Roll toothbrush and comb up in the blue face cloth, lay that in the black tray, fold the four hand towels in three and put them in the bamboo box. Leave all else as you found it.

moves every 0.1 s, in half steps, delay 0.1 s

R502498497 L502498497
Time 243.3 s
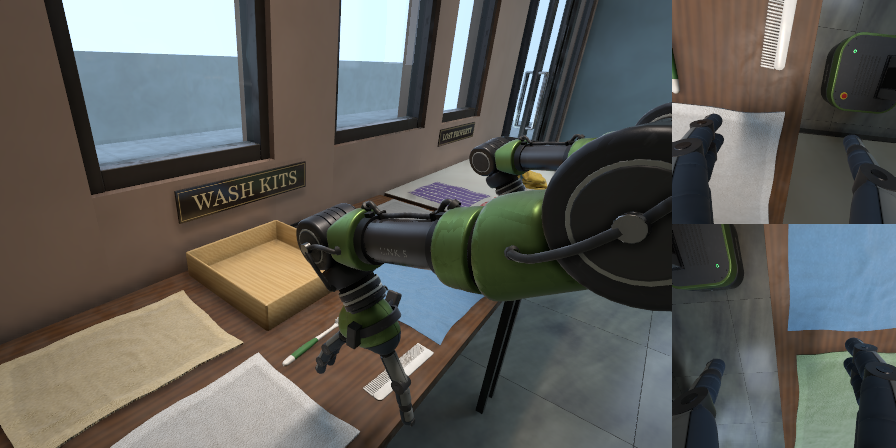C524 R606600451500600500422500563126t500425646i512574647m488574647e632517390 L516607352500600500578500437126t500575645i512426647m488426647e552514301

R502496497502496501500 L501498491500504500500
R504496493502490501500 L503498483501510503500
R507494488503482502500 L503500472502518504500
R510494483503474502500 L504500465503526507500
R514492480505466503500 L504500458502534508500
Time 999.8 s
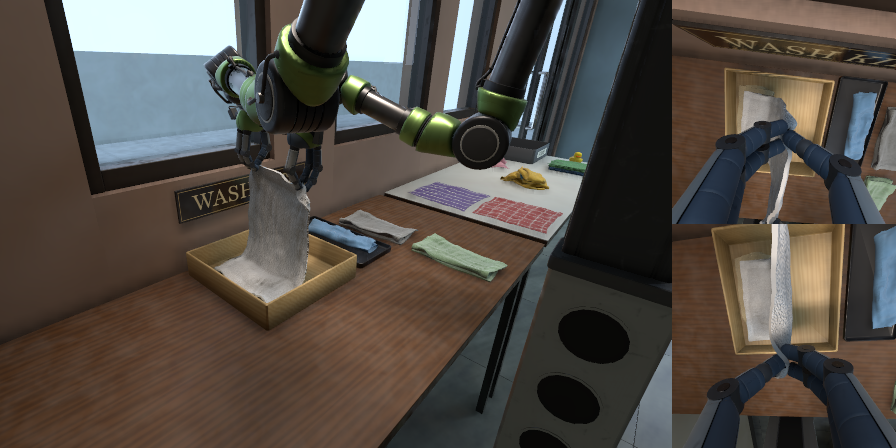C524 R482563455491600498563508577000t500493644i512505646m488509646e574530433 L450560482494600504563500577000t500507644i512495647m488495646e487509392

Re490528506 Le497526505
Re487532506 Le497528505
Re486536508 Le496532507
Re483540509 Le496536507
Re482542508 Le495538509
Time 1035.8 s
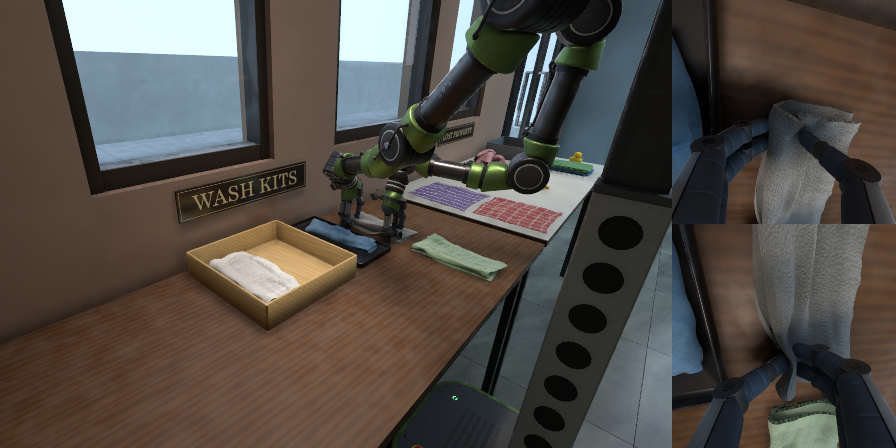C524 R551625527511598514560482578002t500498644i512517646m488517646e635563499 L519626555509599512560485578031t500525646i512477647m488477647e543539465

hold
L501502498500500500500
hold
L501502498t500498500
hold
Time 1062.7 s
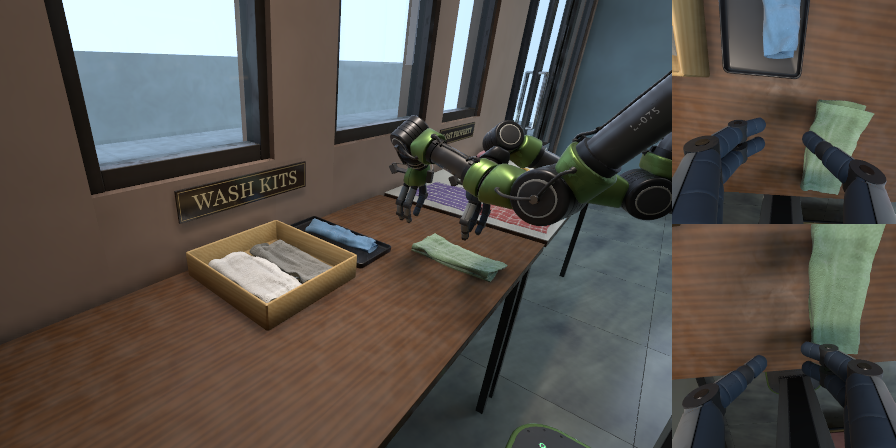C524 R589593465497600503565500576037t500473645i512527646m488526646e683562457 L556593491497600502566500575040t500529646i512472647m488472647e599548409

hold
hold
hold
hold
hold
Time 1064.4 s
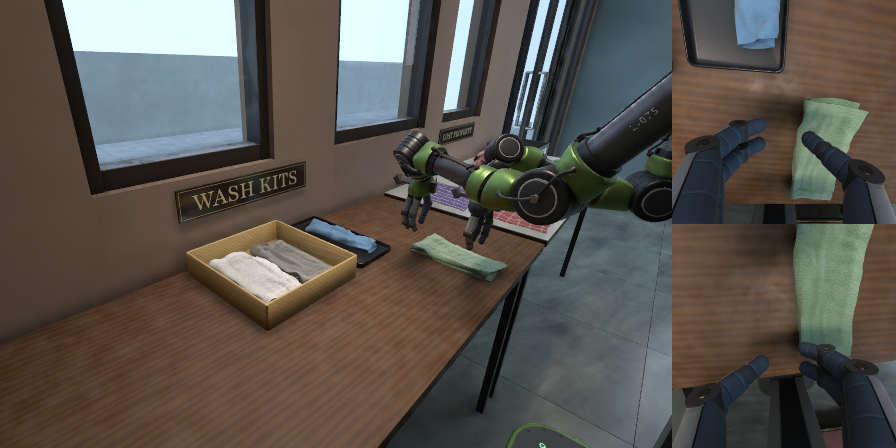C524 R596604469504600508566491575033t500474645i512525647m488524647e688562456 L564604497502600506567494574038t500528646i512473647m488473647e601548410

R532546517507500492500 L534544525506500494500
R532548517508502491500 L534544525506500494500
R529548515507502492500 L532546521507500492500
R524548514506500494500 L526548518
R522548511505500496500 L524550514503502495500
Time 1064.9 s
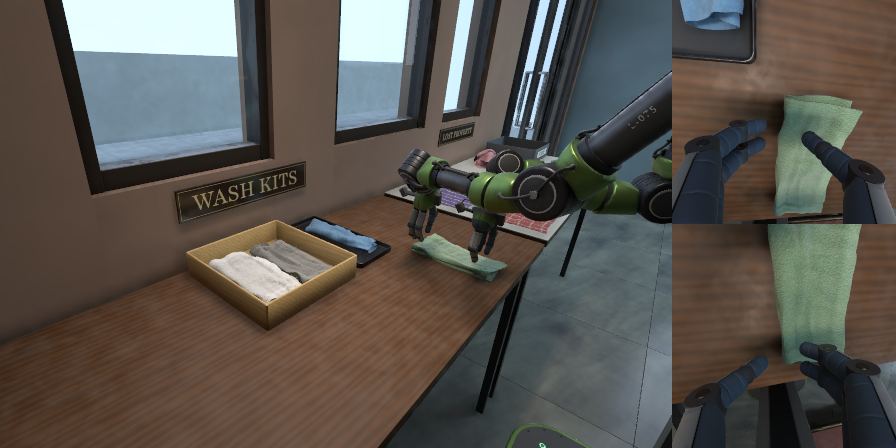C524 R602613473509599513565484574034t500474645i512525647m488524647e691563455 L570613502506599510567489574038t500528646i512473647m488473647e602547412

R516548507 L519548511
R511544504 L515544506
R508538502 L510538503
R506530501 L507532500
R504520500 L504520500
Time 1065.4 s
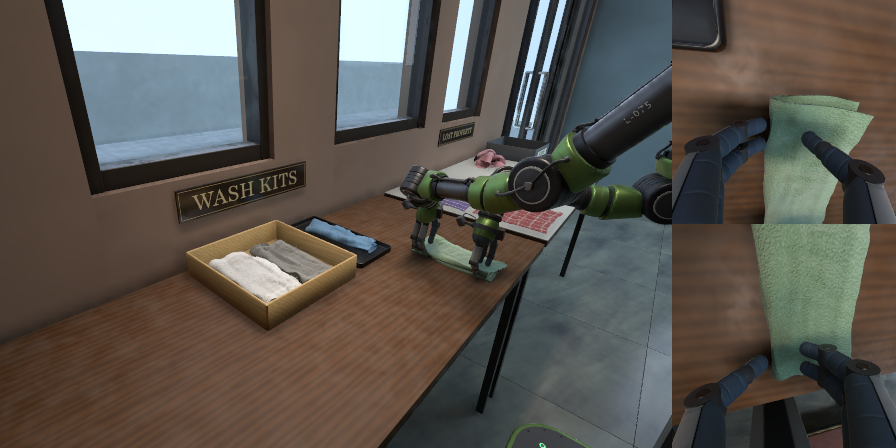C524 R605624475511598514565482574034t500474645i512525647m488524647e693563455 L574624505509599510567486573038t500528646i512473647m488473647e600544416

hold
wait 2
Rm500501500
R501500498 L501502498t500501500
R501502498
R503504499 L501504498
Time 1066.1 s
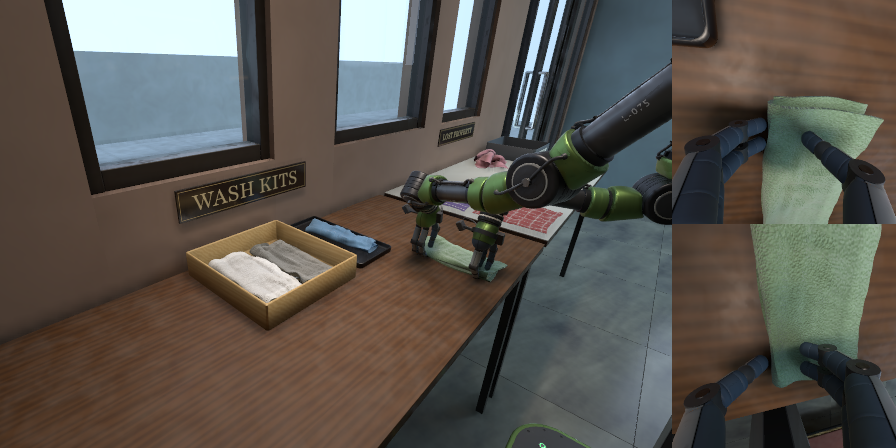C524 R606626475511598515565482574034t500474645i512525647m488525647e694563455 L574626505509599511567486573038t500528646i512473647m488473647e600543417

Rm500501500 L501504498
hold
R500502500
L503502499
R500502500 L503504499
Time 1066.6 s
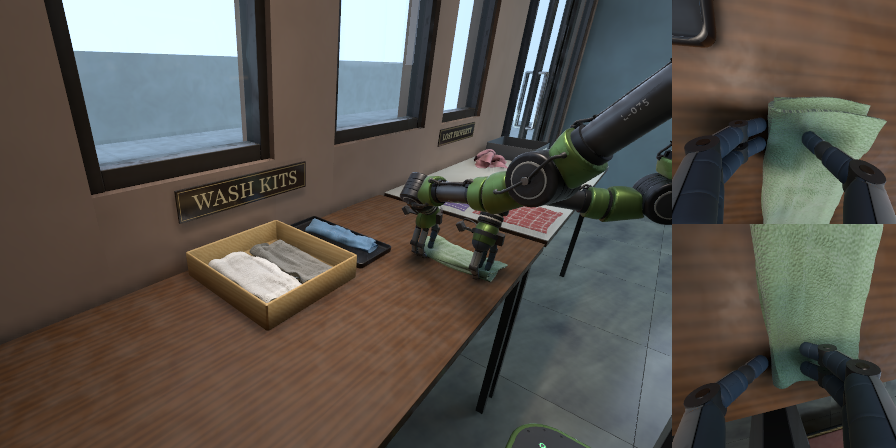C524 R606627475511598515565482574034t500474645i512525647m488525646e694563455 L574627505509599511567486573038t500528646i512473647m488473647e600543418

R503502499
R503504499 Lt500501500
hold
hold
Rt500503500i500496500m500497500 Lt500496500i500504500m500504500
Rt500504500i500495500m500496500 Li500505500m500505500
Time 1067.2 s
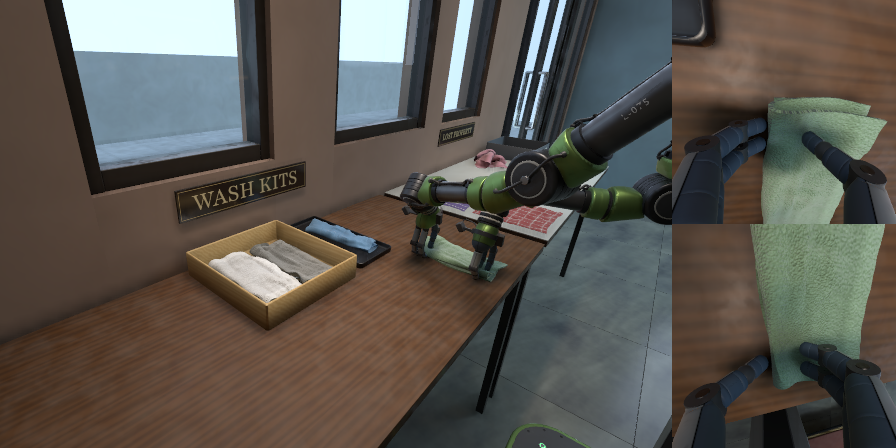C524 R606627475511598515565482574034t500474645i512525646m488525646e694563455 L574627505509599511567486573038t500528645i512473647m488473646e600543418

Rt500504500 Lt500496500
Rt500504500i500495500m500496500 L501504498t500495500i500505500m500505500
Rt500504500i500495500m500496500 Li500505500m500505500
Rt500504500i500494500m500496500 L500504496t500498500i500505500m500505500
R499504497t500504500m500496500 Lt500501500i500505500m500505500
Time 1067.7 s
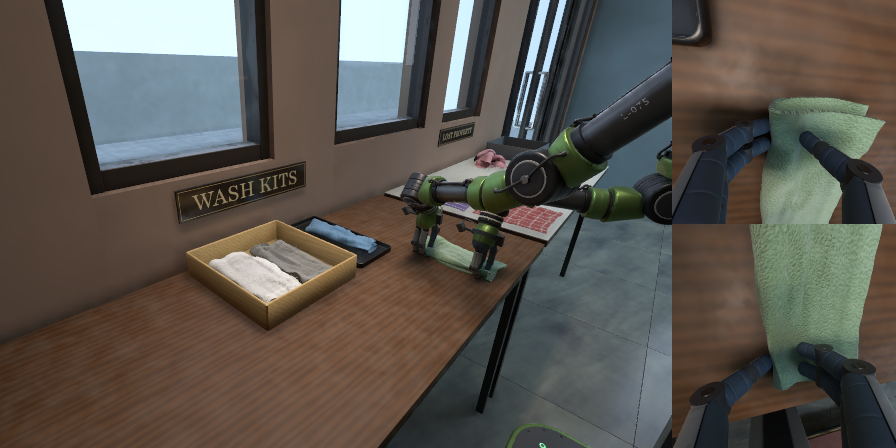C524 R606627475511598515565481574025t500479645i512522647m488522646e694563455 L575627506509599511567486573029t500525646i512479647m488478647e600542418

Rt500504500i500494499m500495500 L500506496i500505500m500505500
R500506500t500504500i500493499 Li500505500m500505500
Rt500505500i500498499m500495500 Li500505500m500506500
R501504498t500505500i500498499m500494500 Li500505500m500506500
R501504498t500505500m500499500 Li500506500m500506500
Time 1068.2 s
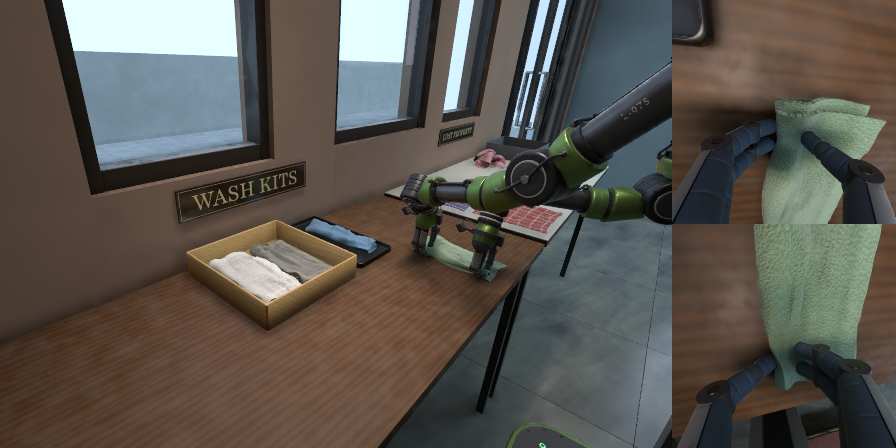C524 R606627475511598515565481574018t500484646i512520647m488520647e693563455 L574628505509599511567486573025t500527645i512486647m488484647e599542418

Rt500505500 Li500506500m500507499
Rt500505500i500499500 Li500506499m500507499
Rt500505500 Li500506499m500507499
Rt500506500 Lt500499500i500506499m500507499
Rt500507500 Li500506500m500508499
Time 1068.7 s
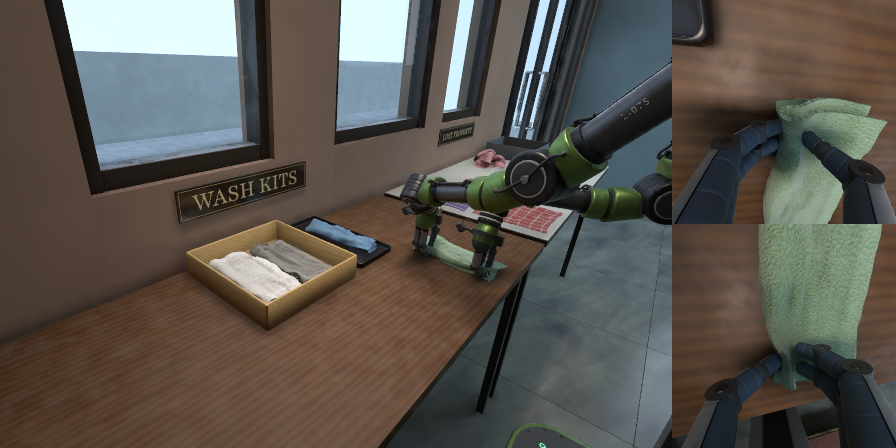C524 R606627475511598515565481574014t500489646i512520647m488520647e693563455 L574628505509599511567486573021t500528645i512492647m488487648e599542418

Rt500507499 L503504499t500499500i500506500m500508499
Rt500503499 Li500506500m500507499
R503506499t500512494i500489497m500489497 Lm500507499
Rt500522487i500480493m500481493 Lt500495499i500505498m500506498
Rt500528481i500474489m500475490 Lt500483495i500513493m500513493
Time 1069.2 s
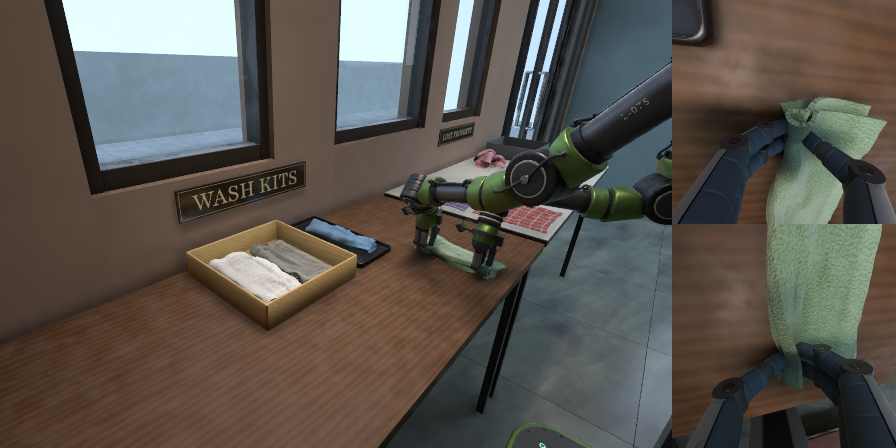C524 R606627475511598515565481574008t500495646i512520647m488520647e693563455 L574628505509599511567486573015t500528645i512498648m488494648e599542418

R501504498t500524483 Lt500472489i500520488m500521488
Lt500470487i500522487m500521487
Rt500522485i500477490 Li500521487m500519489
R502506497500500500500 L501504498503500499500
R504506498501500498500 L503506499504498498500
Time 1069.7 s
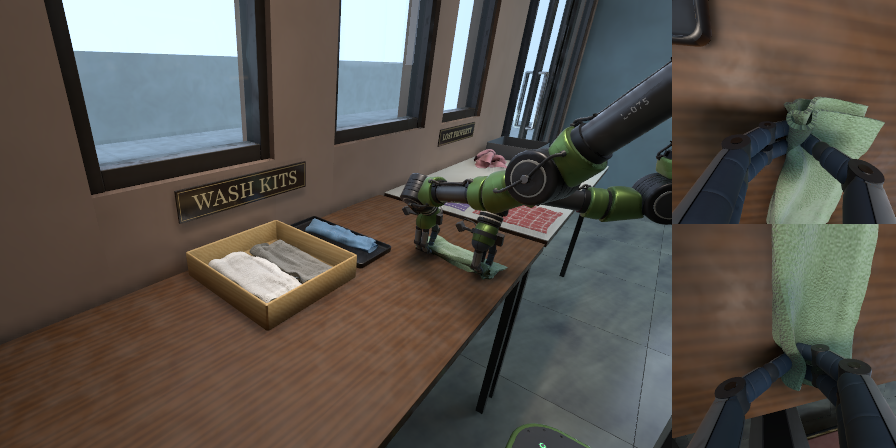C524 R606627475511598515565481574000t500500643i512518646m488517646e693563455 L575628506509599511567486573007t500524644i512500646m488499645e599542418

R503504499502500497500 L503506499505498496500
R504504500505500496500 L503504499505500496500
L503504502505500496500
R504506500504500498500 L503502502505500496500
R506506501504500498500 L505502503505500496500
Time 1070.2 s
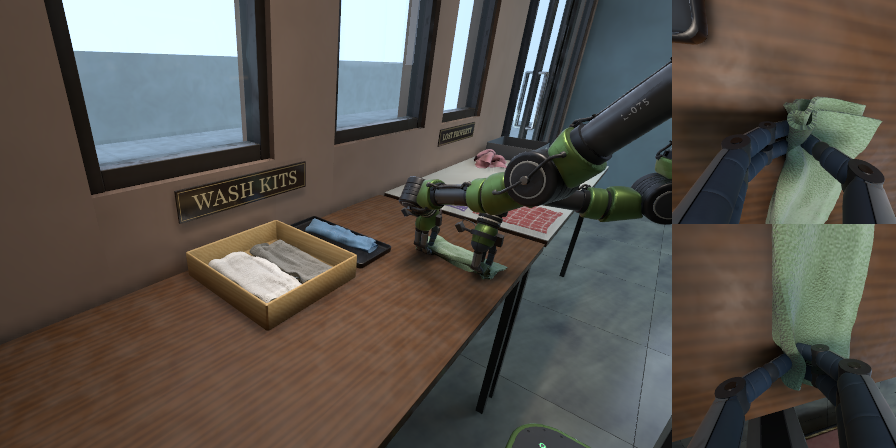C524 R606627476513597518565478573000t500500643i512518646m488517646e693563455 L575628506512598515566481572007t500524644i512500646m488499645e599543418

R506504501505500496500 L505502503505500496500i500520488
R506504501505500496500 L505502503505500496500
R506504501503500495500 L505502503507500497500
R504506500 L503502502
R504506500
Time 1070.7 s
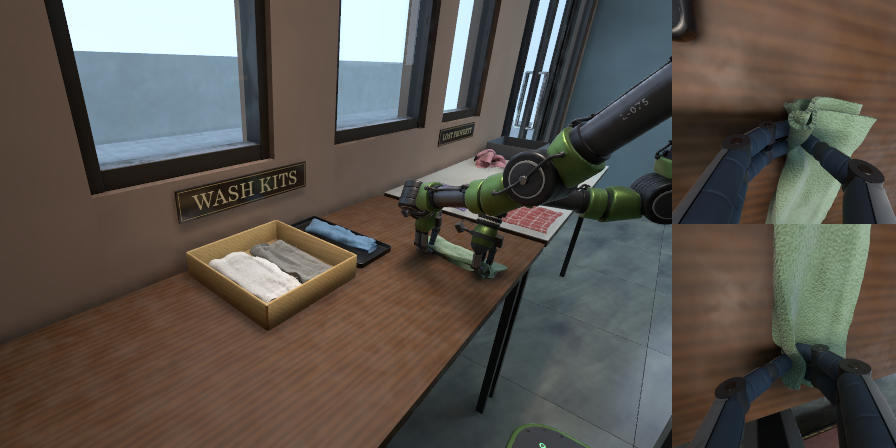C524 R606627476516596521564473572000t500500643i512518646m488517646e692563455 L576628507515597520566475571007t500524644i512501646m488500644e598543417

L502502501
hold
L502504501
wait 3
R504502500499500502500 L503500502
R504498500 L503496502497498501500
R506492501496500502500 L503490502496498502500
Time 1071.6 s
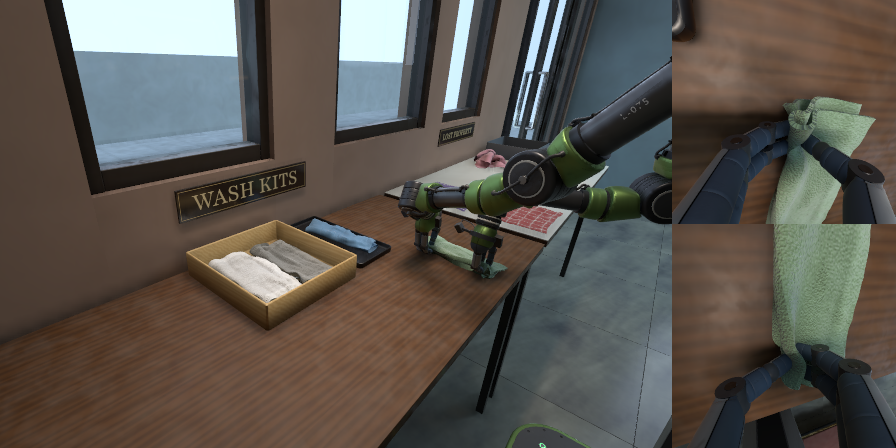C524 R606627476516596521564473572000t500500643i512518646m488517646e692563455 L576628507515597520566475571007t500524644i512501645m488500644e598542417

R506486501493500503500 L503484502495500504500
R506480501492500505500 L505478503494500506500
R506476501491500507500 L505474503491500507500
R506474501491500507500 L503472502491500507500
R504472500493500508500 L503472502492500505500
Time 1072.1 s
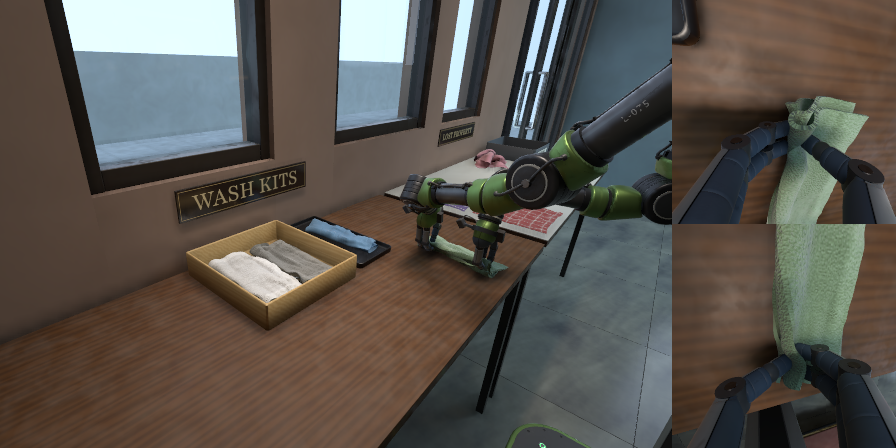C524 R607623477513598516565479573000t500500643i512518646m488517646e694563455 L576625508512598515566481572007t500524644i512500646m488500644e601544417

R503474502493500508500 L503474502494500506500
R504474500491500507500 L503474502494500506500
R504476500492500505500 L503476502494500506500
R503478502492500505500 L502478501495500504500
R503482502 L502482501495500504500
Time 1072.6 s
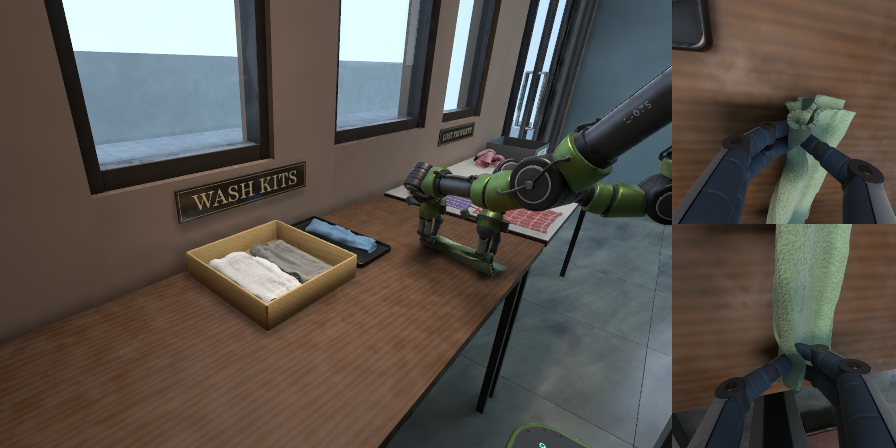C524 R608618477508599511566486574000t500500643i512517646m488516646e696563455 L577620508508599511567486573007t500524644i512500646m488500645e602545417

R503486499496500502500 L502486501496500502500
hold
R501496498
hold
hold
R501492498 L501490498
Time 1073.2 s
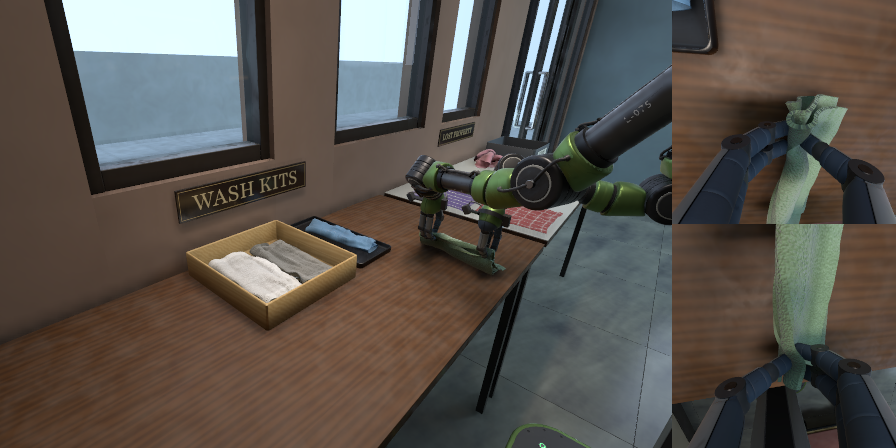C524 R608616478507599508566489575000t500500643i512517646m488516646e696563455 L577618508507599508568489573007t500524644i512500646m488500645e603544417

R501486498499500502500 L500482500499498502500
R500478500 L500476500
R502476501499500502500 L500474500499500502500
R502472501499500502500 L500470500499500502500
R500470500498500503500 L500468500498500503500
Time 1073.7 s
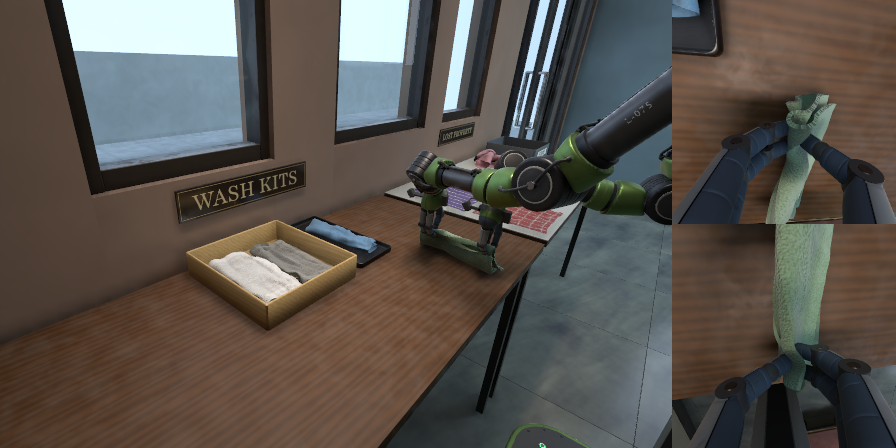C524 R608613478506600508566490575000t500500643i512517646m488516646e696563455 L577614509506600508567490573007t500524644i512500646m488499645e603545417

R500466500498500503500 L500464500
R500466500498500503500 L500464500498500503500
R500464500 L499462502498498503500
R500466500498500503500 L497462501
R499466502 L496464500498498503500
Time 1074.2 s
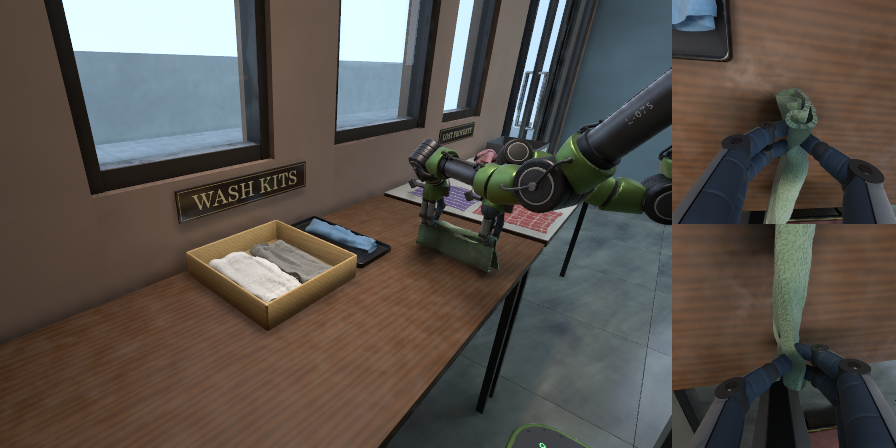C524 R607605479503600506566493575000t500500643i512517646m488516646e696563455 L576606509503600506567493574007t500524644i512500646m488499645e604545417

R497466501498500503500 L494464499
R494466499 L490468497498500503500
R489468496499500502500 L485470494
R485472494499500502500 L480472490498498503500
R482472494 L478472489
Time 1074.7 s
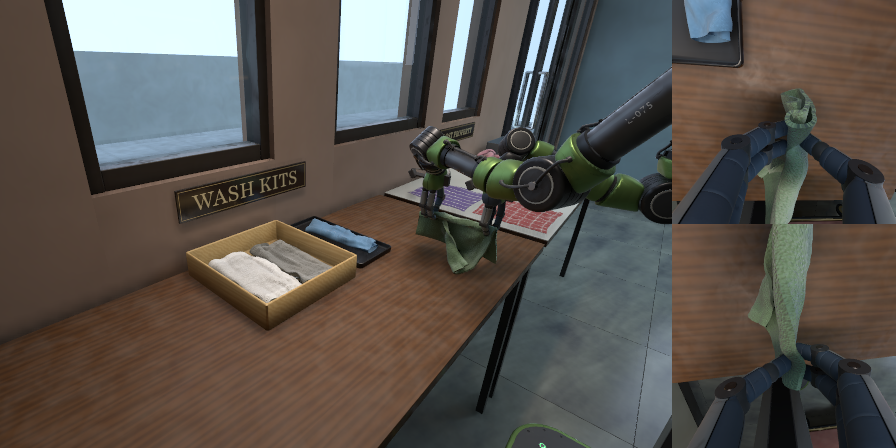C524 R606599479502600505566495575000t500500643i512517646m488516646e694563456 L574600509501600505567495574007t500524644i512500646m488499645e604545417

R481472493498498503500 L477474488
R479472492 L476474490499498502500t500474489
R479474492 L476474490498498503500
R479474492499500502500 L474474489
R479476492499500502500 L475474487500496504500
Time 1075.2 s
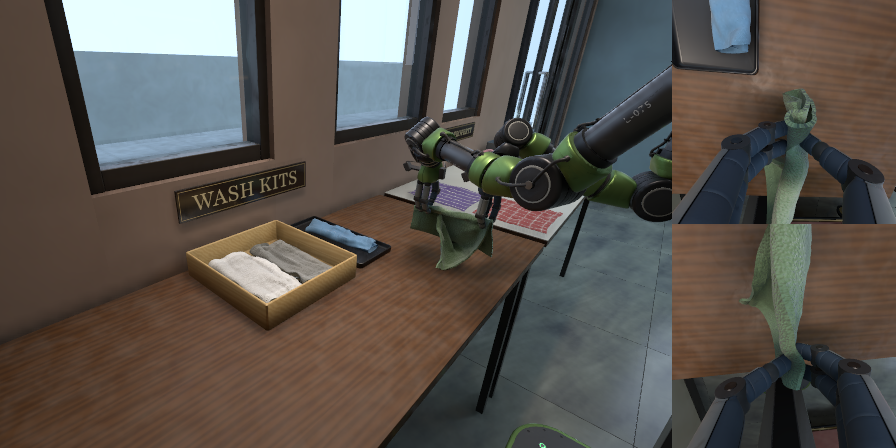C524 R601593478500600504565497576000t500500643i512517646m488516646e689563457 L569594507500600504566497575007t500523644i512500646m488499645e602544417

R477474491498498503500 L475474487
R477474491 L477476488
R479476492 L478476489499498502500
R481478493499500502500 L480478490498498503500
R482480494498500503500 L482480491
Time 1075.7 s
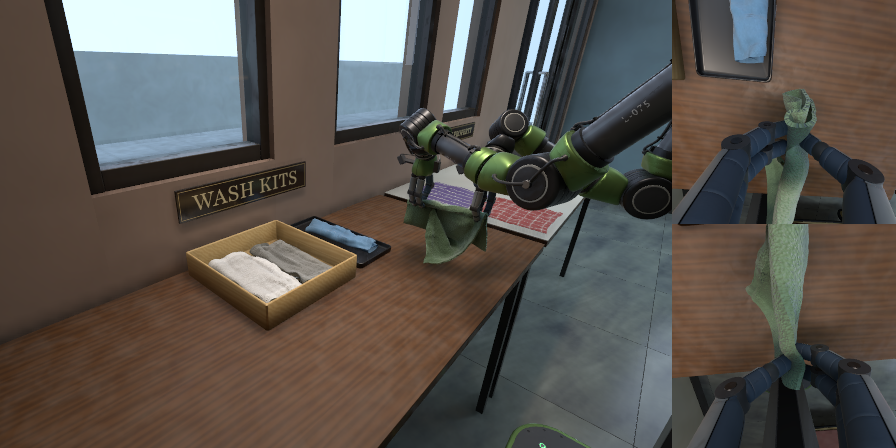C524 R596588476498600503565499576000t500500643i512517646m488516646e684562459 L563589505497600504565499576007t500523644i512500646m488499645e600544416

R487482495 L484482493
R489484496 L485484494
R493488496 L491488495
L496494495
hold
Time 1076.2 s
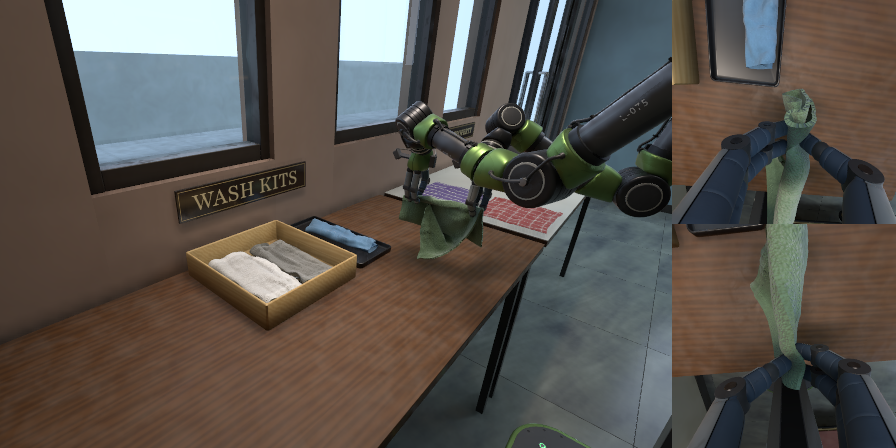C524 R593584476497600503565500576000t500500643i512517646m488516646e681561460 L560586503496600503565500576007t500523644i512500646m488499645e598543417

hold
hold
hold
hold
hold
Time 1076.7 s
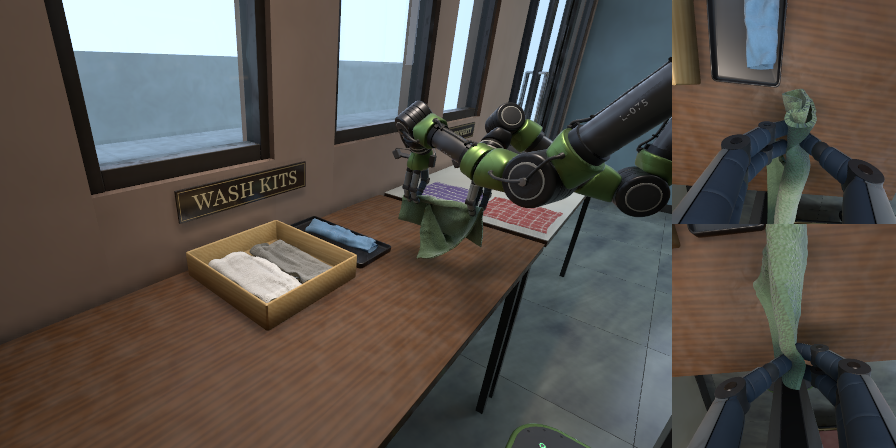C524 R593584475497600502565500576000t500500643i512517646m488516646e681561460 L560586503496600503565500576007t500523644i512500646m488499645e598543416

hold
hold
hold
hold
hold
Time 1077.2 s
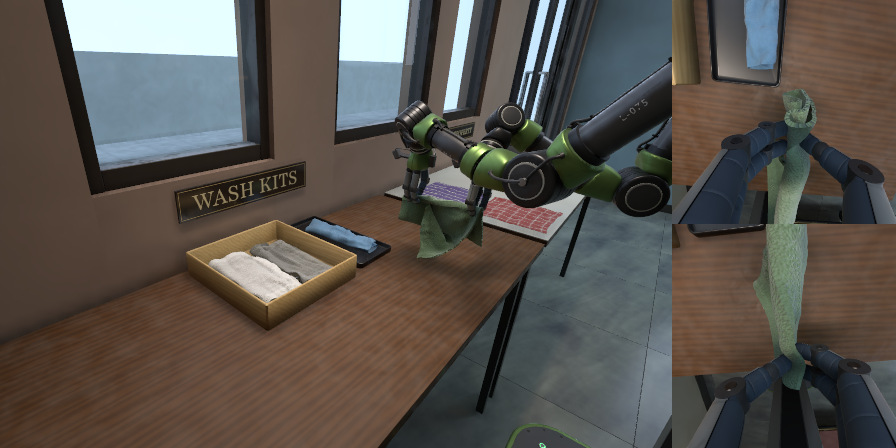C524 R593584475497600502565500576000t500500643i512517646m488516646e681561460 L559586503496600503565500576007t500523644i512500646m488499645e598543416

hold
hold
hold
R501498498
hold
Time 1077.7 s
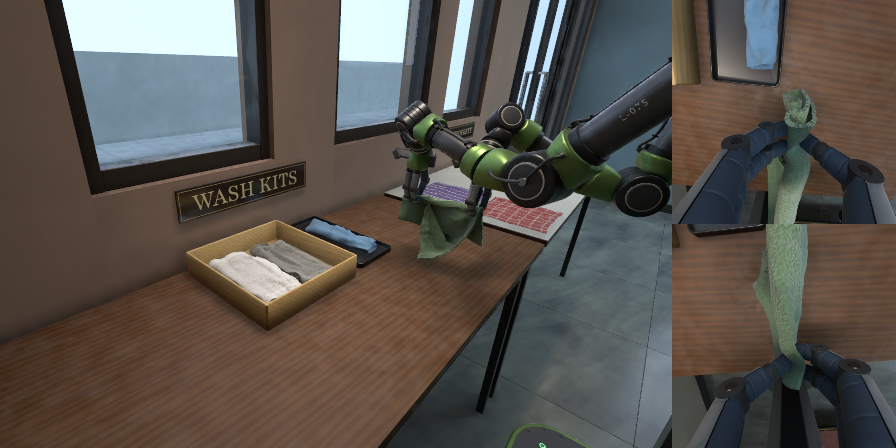C524 R593584475497600502565500576000t500500643i512517646m488516646e681561460 L559586503496600503565500576007t500523644i512500646m488499645e598543416

hold
hold
hold
hold
hold
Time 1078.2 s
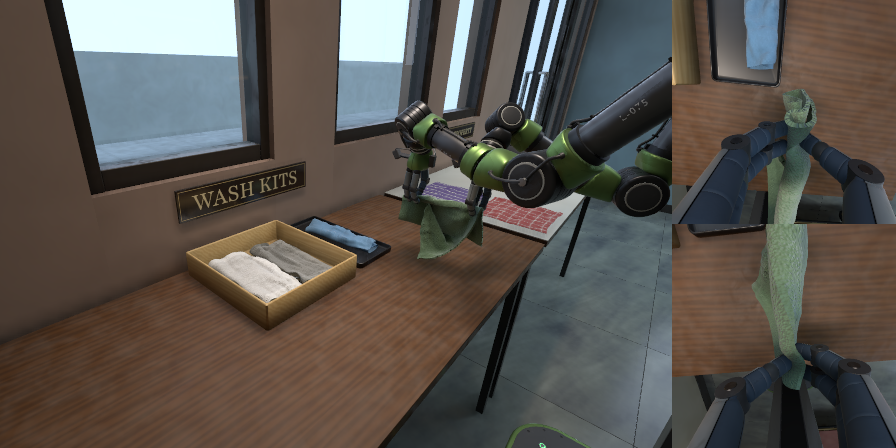C524 R593584476497600502565500576000t500500643i512517646m488516646e681561460 L559586503496600503565500576007t500523644i512500646m488499645e598543416

hold
hold
hold
hold
hold
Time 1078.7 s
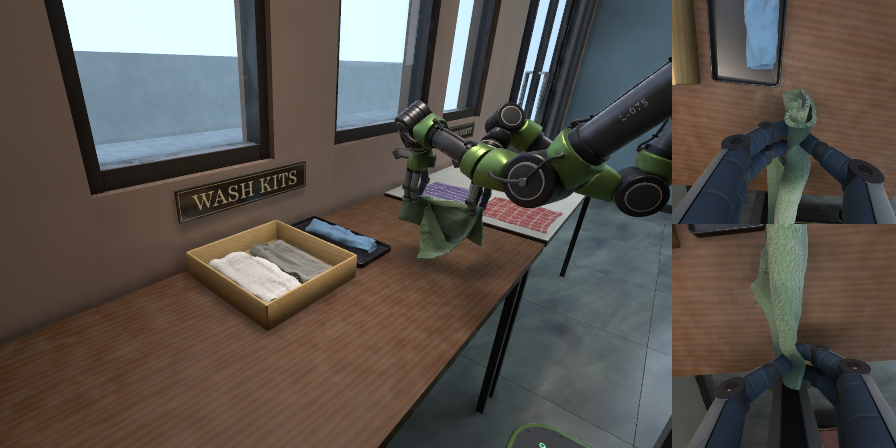C524 R593584476497600502565500576000t500500643i512517646m488516646e681561460 L559586503496600503565500576007t500523644i512500646m488499645e598543416

hold
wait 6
R504500493 L504498493
R505500487 L505500487500498500500
R508502479 L507500481
R509502473501500498500 L508502475
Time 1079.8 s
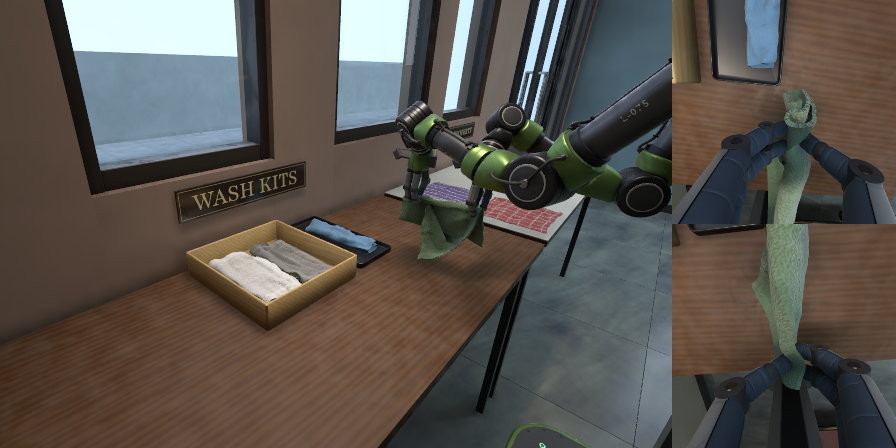C524 R593584474497600502565500576000t500500643i512517646m488516646e682561460 L560586502496600503564500577007t500523644i512500646m488499645e598544416

R509502468 L509500473501500498500
R511502467 L509502468
R512504465499498497500 L511502467
R513504463 L512502465501500498500
R513504463 L513502466
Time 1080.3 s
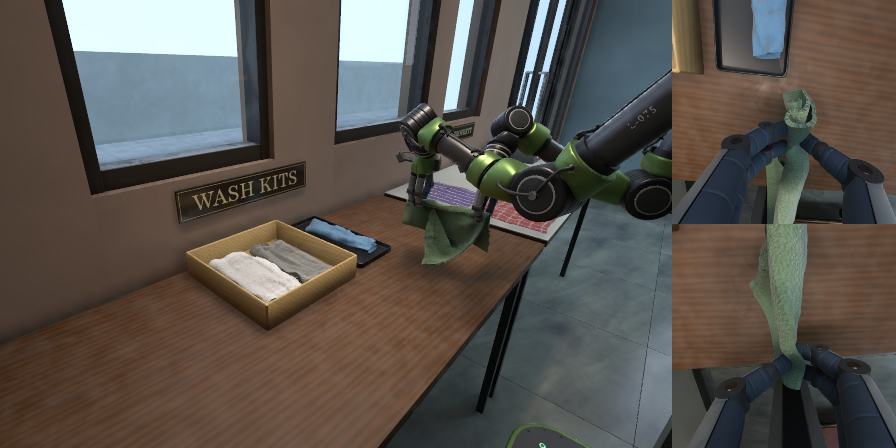C524 R595585467499600503564499577000t500500643i512517646m488516646e684562457 L562586495497600504564499577007t500523644i512500646m488499645e601548410

R513504463501500498500 L512502465499498497500
R513504463 L511502467499498497500
R513504463 L511502467
R513504463 L511504467
R513504463501500498500 L512502465501500498500
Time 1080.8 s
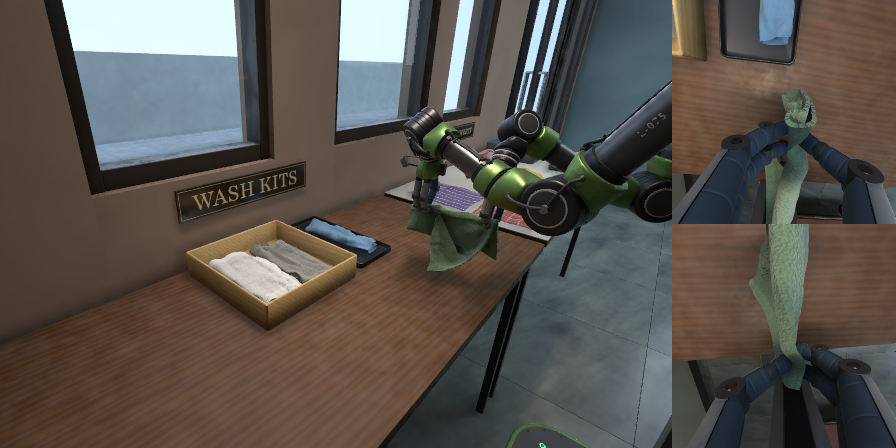C524 R597586460500600503564498577000t500500643i512517646m488516646e687562456 L564587488499600504564498577007t500523644i512500646m488499645e603551405

R514506464 L511504467
R513510466 L512506468499500497500
R514516469499500497500 L513510470499500497500
R514520473 L512512472
R513522475501500498500 L513516475501500498500
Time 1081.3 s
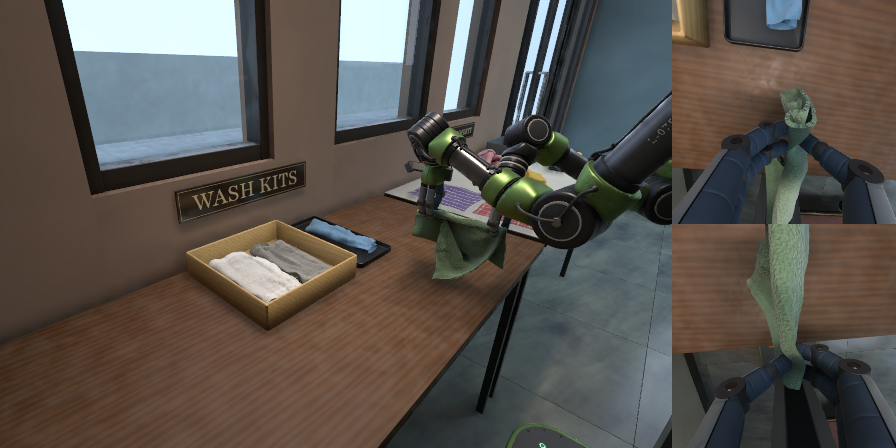C524 R600589453501600504564496577000t500500643i512517646m488516646e690563454 L567589481500600504564497577007t500523644i512500646m488499645e606554400

R513526478 L512520477
R514528480 L512522479
R513528487 L512522484503498499500
R512526496 L512524491
R512526503 L513524498
